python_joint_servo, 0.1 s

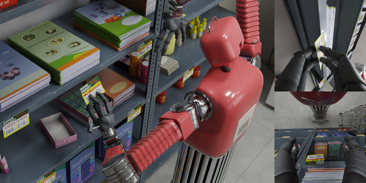R joints 163 13 -114 101 -23 84 157, 291 1 1357, 0 0 -100, 0 100 0, 126, tips 18 -74 147, 18 74 147, -18 74 147, -18 -74 147. L joints 65 93 -110 134 -98 -78 -46, 396 355 1213, 75 -22 62, -65 -10 75, 0, tips 18 3 144, 18 -6 146, -18 -4 146, -18 5 145. Torso joints 506. Camera -472 1240 2294, 45 -62 -64, -76 -64 8
right.servo_j([2.837, 0.235, -1.988, 1.764, -0.399, 1.461, 2.747])
right.gripper.move(0.126)
right.move_thumb(0.018, -0.074, 0.147)
right.move_index(0.018, 0.074, 0.147)
right.move_middle(-0.018, 0.074, 0.147)
right.move_ring(-0.018, -0.074, 0.147)
left.servo_j([1.135, 1.619, -1.924, 2.333, -1.706, -1.368, -0.801])
left.gripper.move(0.000)
left.move_thumb(0.018, 0.003, 0.144)
left.move_index(0.018, -0.006, 0.146)
left.move_middle(-0.018, -0.004, 0.146)
left.move_ring(-0.018, 0.005, 0.145)
torso.move(0.506)

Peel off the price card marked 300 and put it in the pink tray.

right.servo_j([2.836, 0.235, -1.989, 1.764, -0.399, 1.461, 2.747])
left.servo_j([1.069, 1.541, -1.967, 2.335, -1.583, -1.460, -0.876])
left.move_thumb(0.018, -0.024, 0.125)
left.move_index(0.018, 0.038, 0.108)
left.move_middle(-0.018, 0.038, 0.107)
left.move_ring(-0.018, -0.038, 0.109)
